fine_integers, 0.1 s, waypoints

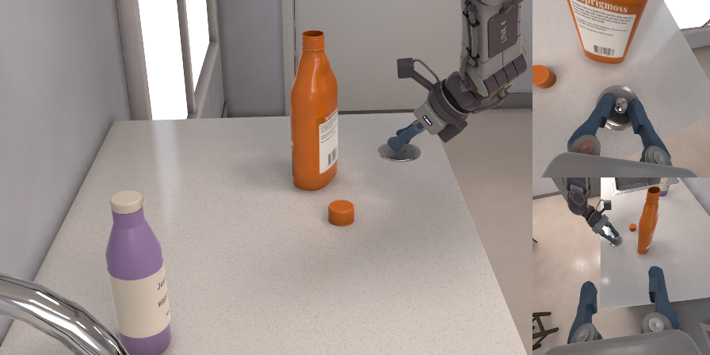R 349 -219 1186, 0 79 -61, 99 7 10, 72. L 320 50 990, 60 -35 -72, -50 -86 0, 19. Base. Camera 480 1166 1511, 5 -89 -46, -100 -3 -4
34931,-21929,118608,-15899,-17830,-8852,7200,31973,4989,98985,26465,-7113,10751,1876,0,0,0

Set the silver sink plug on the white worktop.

34954,-21949,118628,-15899,-17828,-8866,7200,31173,-2037,98985,25573,-8771,10383,928,43,24,0
